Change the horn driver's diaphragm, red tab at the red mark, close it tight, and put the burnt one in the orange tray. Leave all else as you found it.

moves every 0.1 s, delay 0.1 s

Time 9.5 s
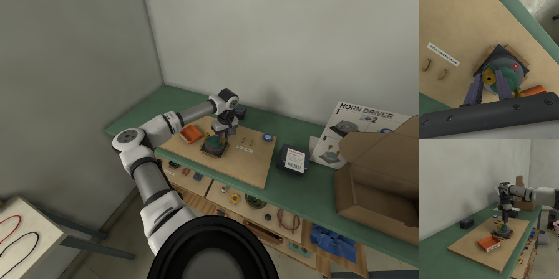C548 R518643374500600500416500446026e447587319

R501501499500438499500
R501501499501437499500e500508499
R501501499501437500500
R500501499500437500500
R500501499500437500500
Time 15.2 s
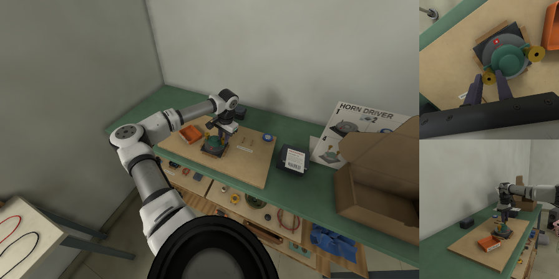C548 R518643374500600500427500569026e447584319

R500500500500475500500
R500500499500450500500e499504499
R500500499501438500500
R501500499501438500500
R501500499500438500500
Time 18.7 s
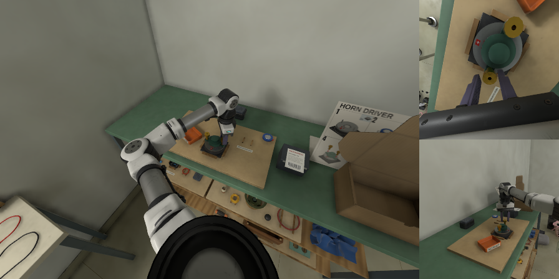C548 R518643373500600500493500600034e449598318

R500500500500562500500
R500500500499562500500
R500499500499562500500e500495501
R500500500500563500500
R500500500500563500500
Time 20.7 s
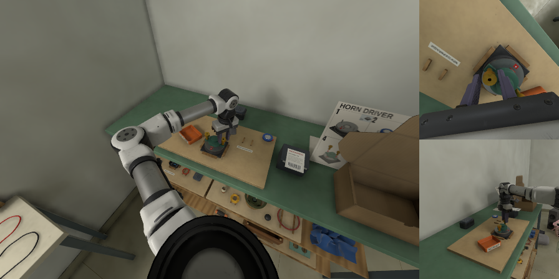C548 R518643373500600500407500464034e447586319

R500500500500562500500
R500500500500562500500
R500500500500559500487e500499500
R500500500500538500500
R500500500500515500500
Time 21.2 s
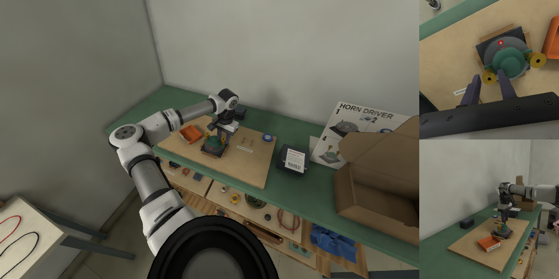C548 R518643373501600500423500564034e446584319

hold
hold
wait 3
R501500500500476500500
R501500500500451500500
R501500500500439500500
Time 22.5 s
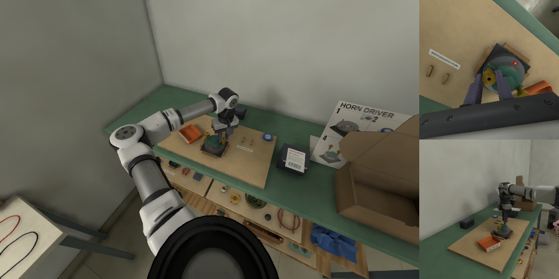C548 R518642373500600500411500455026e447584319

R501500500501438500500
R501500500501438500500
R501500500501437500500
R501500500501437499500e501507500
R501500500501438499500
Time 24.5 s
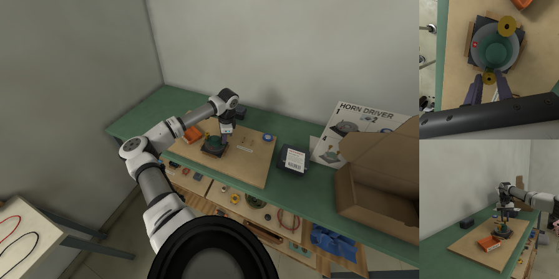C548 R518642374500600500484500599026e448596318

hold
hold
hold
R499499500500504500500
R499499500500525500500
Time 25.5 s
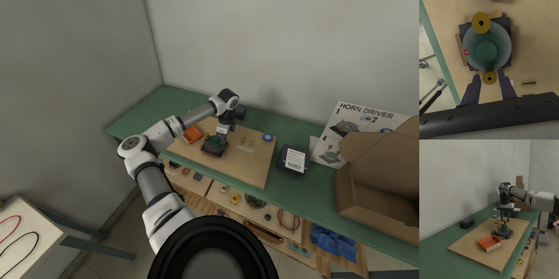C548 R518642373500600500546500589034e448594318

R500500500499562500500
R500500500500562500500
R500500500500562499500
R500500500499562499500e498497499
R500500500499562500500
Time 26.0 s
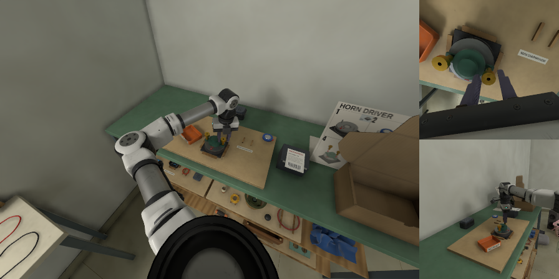C548 R518643374500600500600500499034e447590319

R500500500500563500500
R500500500500563500500
R500499500500562500500e501497501
R500500500499562500500
R500500500499562500500
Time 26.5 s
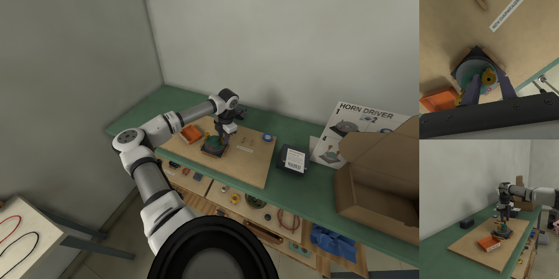C548 R518643374500600500543500410034e447588319

R500500500500563500500
R500500500500563500500
R500500500500562500500e501498501
R500500500499562500500
R500500500499562500500
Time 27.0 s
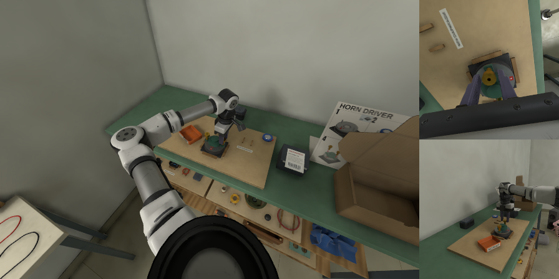C548 R518643374500600500439500421034e447586319

R500500500500562500500
R500500500500562500500e500500500
R500500500500563500500
R500500500500563500500
R500499500500558501487
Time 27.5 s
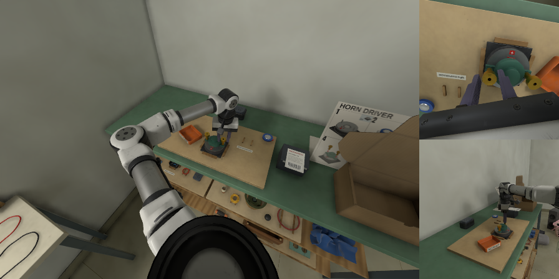C548 R518643373501600500402501519034e446585319

R500499500500537501500
R500500500500515500500
hold
hold
hold
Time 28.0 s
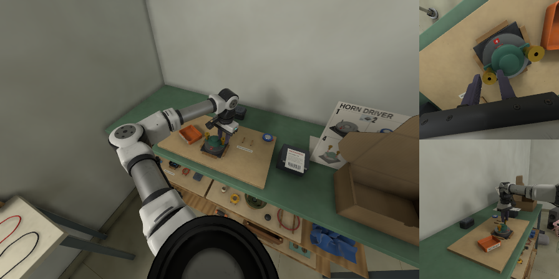C548 R518643374500600501427500568026e446583319

hold
hold
R500500500500476500500
R500500500500451500500e500504500
R500500500500439500500
R500500499500438500500
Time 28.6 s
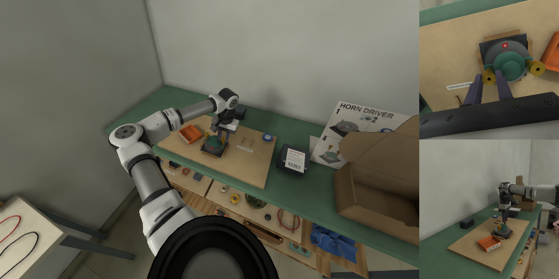C548 R518642374500600500405500531026e446583319

R501500499500437500500
R501500499500437500500e501506500
R501500500501438500500
R501500500501438500500
R501500500501438500500
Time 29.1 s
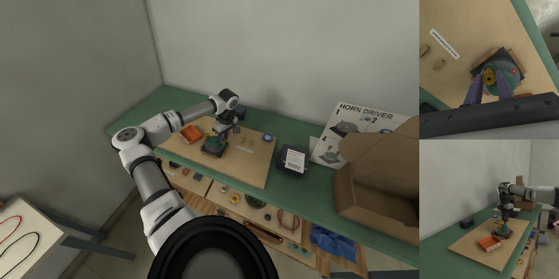C548 R518643374500600500430500429026e447586319

R501500500501438499500
R501500499501438499500
R501500500501437499500e499506499
R501500500501437500500
R501500500501438500500
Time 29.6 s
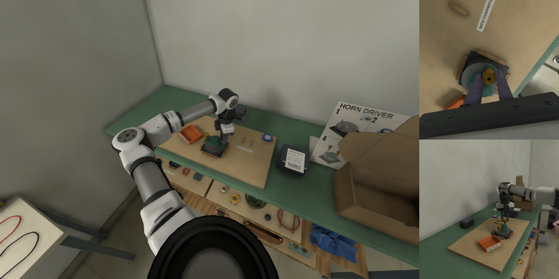C548 R518642374500600500532500405026e447586319

R501500500501438500500e500507499
R501500500501438500500
R501500500501438500500
R501500500501438500500
R501500500501437500500
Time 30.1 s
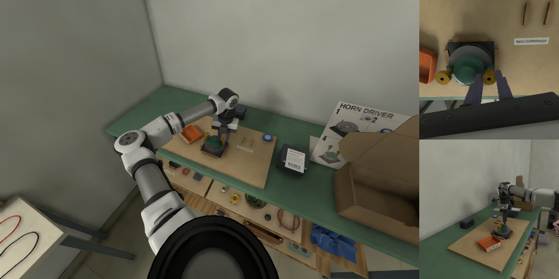C548 R518642374500600500599500486026e447590319

R501500500501437500500e500507499
R501500500501438500500
R501500499501438500500
R501500499500438500500e501509499
R501500499500438500500
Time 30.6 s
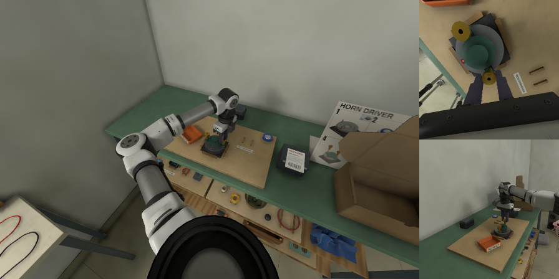C548 R518642374500600500557500582026e447592318

R501501499500437500500
R501501499500441500510
R500501499500462500508
hold
R500501499500498500500
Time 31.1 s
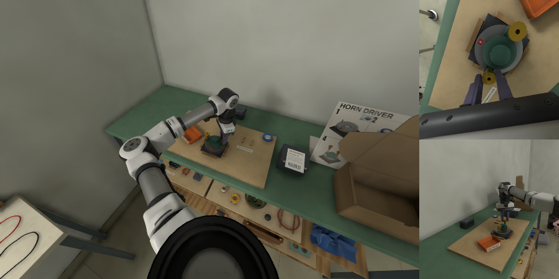C548 R518642374500600500473500596026e448596318

R500500500500504500500
R500500500500524500500e500500500
R500500500500546500500
R500500500500559500500
R500499501500561500500
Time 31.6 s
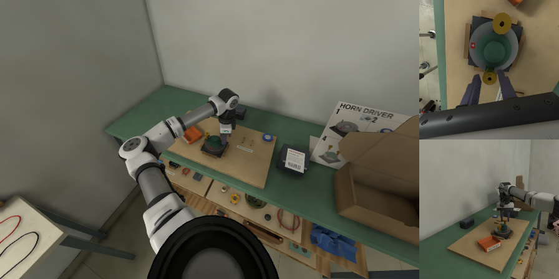C548 R518642373500600500503500600034e448595318

R500499501500562500500
R500500500499562500500e499495500
R500500500499561500500
R500500500499561500500
R500500500500561500500
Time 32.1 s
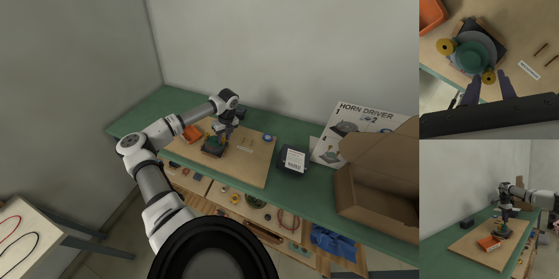C548 R518643373500600500594500533034e447592319

R500500500500562500500
R500500500499562500500e498497499
R500499500499561500500
R500500500499561500500
R500500500500561500500
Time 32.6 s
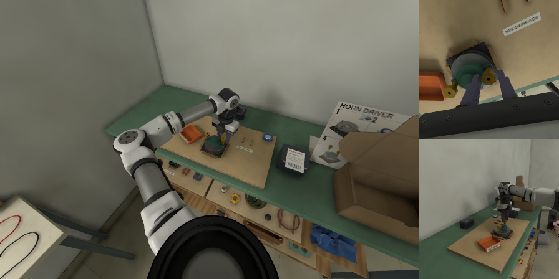C548 R518642373500600500573500432034e447588319

R500500500500561499500
R500499500499562500500e500499500
R500500500499562500500
R500500500499561500500
R499500500500561500500
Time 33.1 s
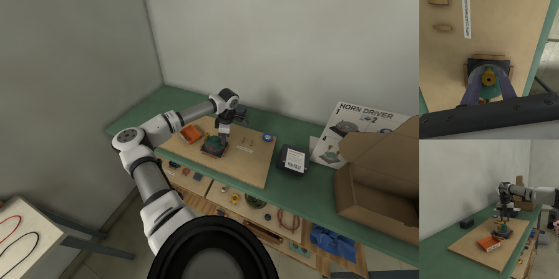C548 R518643373500600500473500404034e447587319

R500500500500561500500
R500500500500562500500
R500500501499562500500e501498501
R500500501499561500500
R500500500500557500487
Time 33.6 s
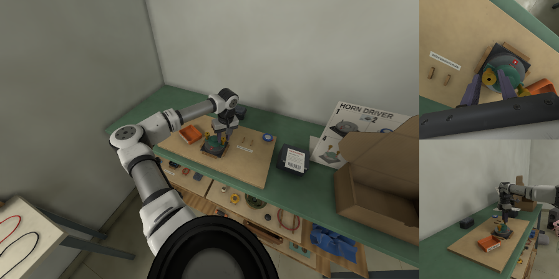C548 R518642374500600500402500480034e446584319

R500499500500537500500
R500500500500515500500
hold
hold
hold
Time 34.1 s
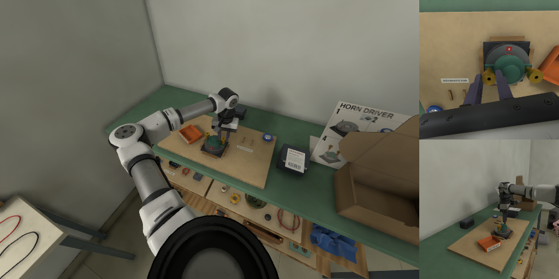C548 R518642374500600500403500523026e446583319

R500500500500496500500
R500500500500478500500e500503500
R500500499500458500500
R500500499500447500500
R501500499500444500500e502504501
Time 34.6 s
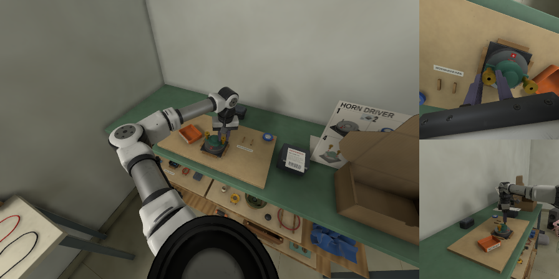C548 R518641373500600500401500484026e446583319

R501500500500444500500
R501500500501444500500
R500500500501444500500
R501500500500444500500
R501499499500444500500e499505499
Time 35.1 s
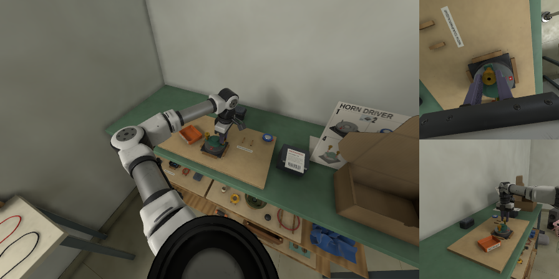C548 R518642374500600500459500409026e447585319

R501499499501444500500
R501499500501444500500
R501499500501444500500
R501499500501444500500e501506500
R501499500501444500500
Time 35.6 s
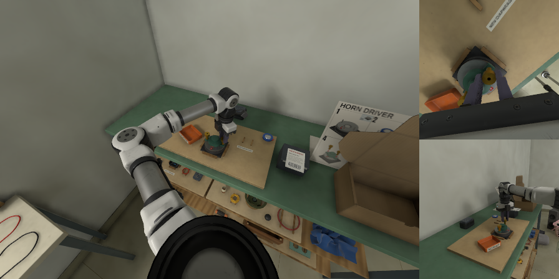C548 R518642374500600500546500411026e447586319

R501499500501444500500
R501499500501444500500
R500499500501444500500
R500500500501447500500
R500500500500466500500
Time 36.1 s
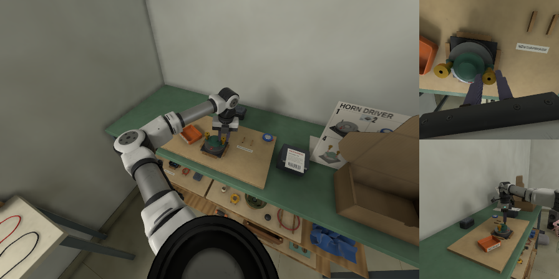C548 R518642373500600500600500500026e447589319

R500500500500486500500
hold
hold
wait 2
R500489500
R501480499500504500500e499494500
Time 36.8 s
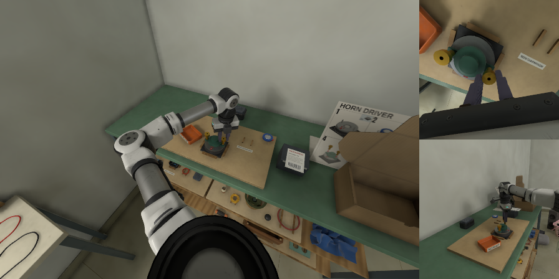C548 R518642374500600500598500521026e447590319

R506481497500519500500
R512492494500535500500
R517502493500547500500
R518509492499552500500
R519512491499555500500
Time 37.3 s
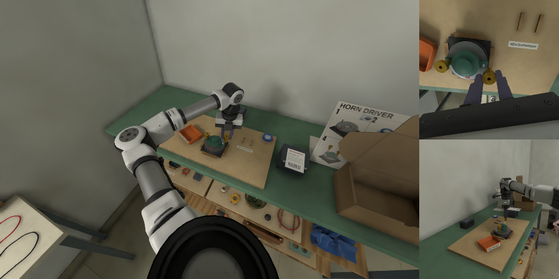C548 R522636371500600501598500478026e449587320

R519514491500555500500e508505505
R518517491500555500500e509509505
R517522492499551500500
R512526494499535500500
R505527497500517500500
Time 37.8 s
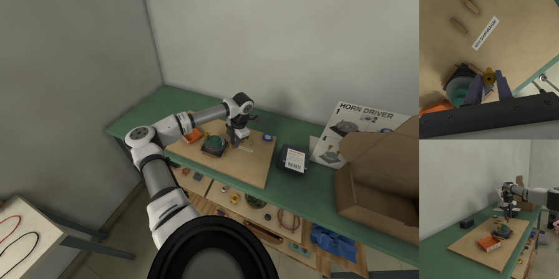C548 R532645367500600500538500408026e453589323

R501521499
R500513500
R500506500500500499500
hold
R499500500500500500500
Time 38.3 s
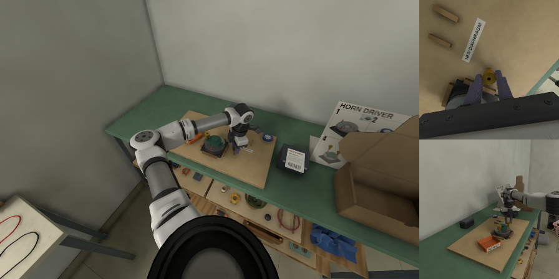C548 R533654366500600500524500403026e454593323

hold
R500501500500500501516
hold
hold
hold
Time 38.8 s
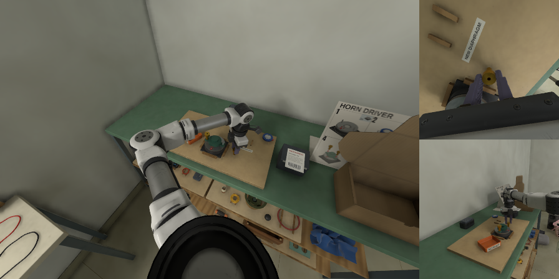C548 R533654366500600500524500403026e454593323

hold
hold
R500498500
R500490500
R499481501500502500500
R493476504500511500500
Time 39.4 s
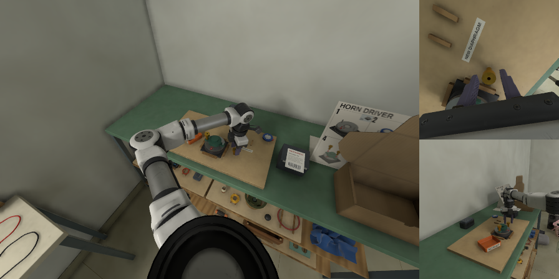C548 R533653366500600500524500403042e454593323

R486477507500522499500
R477483511499535500500
R471488514499545500500e486493491
R468490515499551500500
R467491515500552500500
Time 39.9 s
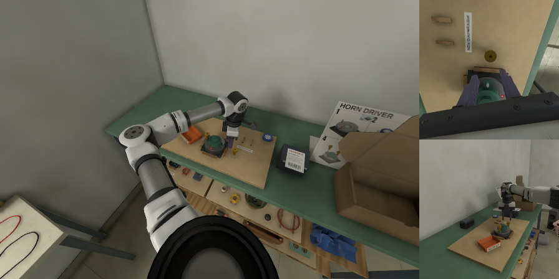C548 R525643370500600500478500402042e449586321

R467491516500552500500
R467491516500553500500
R467490516500553500500
R468491515500551501500e491494493
R472492513500544501500e494496495
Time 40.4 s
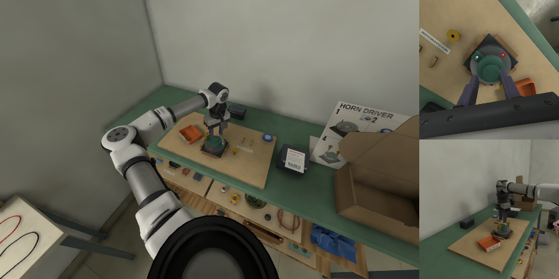C548 R508638379501600500409501460042e443582316

R478494511500536500500e495498495
R487495507500521500500e497498497
hold
hold
hold
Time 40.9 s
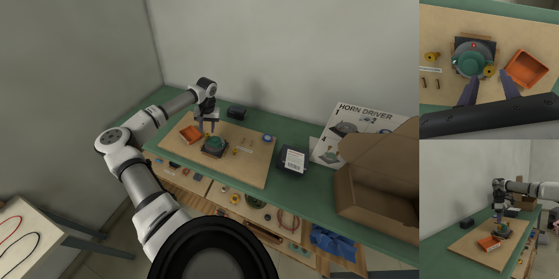C548 R499636383501600500400501510042e441582314

R500508500
R500516500
R500520500
R500517500
R500510500
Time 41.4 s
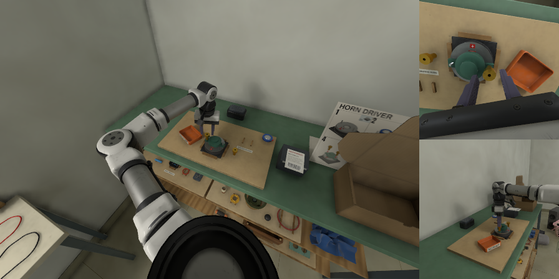C548 R499641383500600500400500509042e441584314

hold
hold
R500500500500500500475
hold
hold
hold
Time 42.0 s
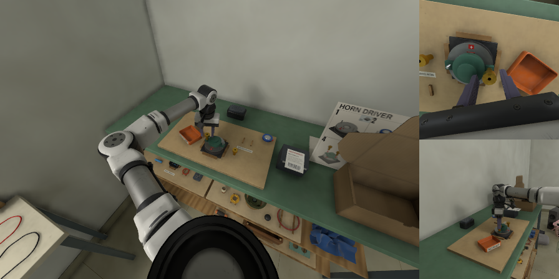C548 R499644383500600500400500509037e441586314

hold
hold
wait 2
R500500500500476500500
R500500500500451500500
R500500500500439500500
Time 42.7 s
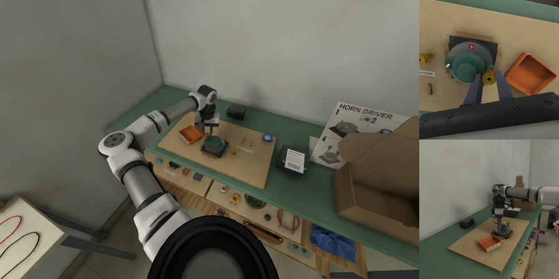C548 R499644383500600500400500498026e441586314

R500500500501438500500
R500500500501437501500e501505501
R500500500501437500500
R500500500500438500500
R500500500501438500500
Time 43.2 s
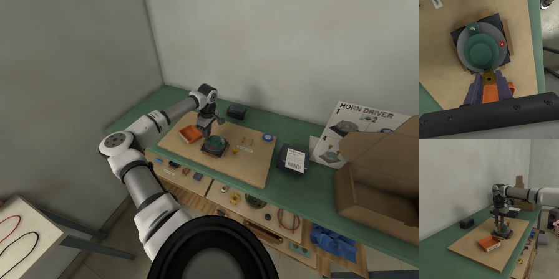C548 R499643383500600500456500410026e441586314

R500500500501437500500
R500500500501437500500e500507499
R500500500501438500500
R500500500501438500500
R500500500501437500500
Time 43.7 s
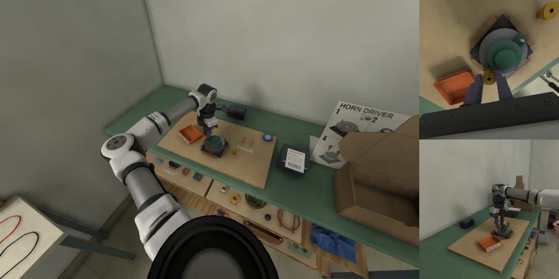C548 R499643383500600500561500421026e441589314

R500500499501437501500
R501500499501438501500e501506500
R501500499501438501500
R501500500500438500500
R500500499500437500500
